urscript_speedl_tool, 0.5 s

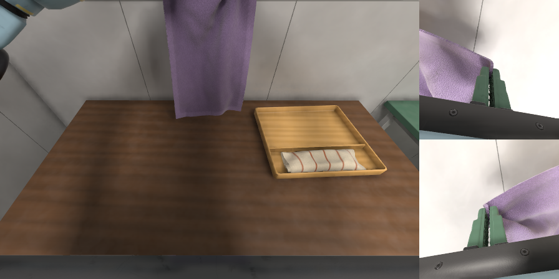R 103 45 572, -1 40 92, 1 92 -40, 5. L -104 43 574, 1 41 91, -1 -91 41, 4. Base. Head 0 50. Camera 559, 0 77 64, 100 0 0

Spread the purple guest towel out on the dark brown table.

speedl(in_tool([0.002, 0.063, -0.012, -0.09, 0.00, 0.00]), a=5) # right
rq_move(255) # right
speedl(in_tool([0.004, -0.064, -0.011, 0.09, 0.00, -0.01]), a=5) # left
rq_move(255) # left
set_base([0.000, 0.000, 0.000])
set_head([0.00, 0.00])
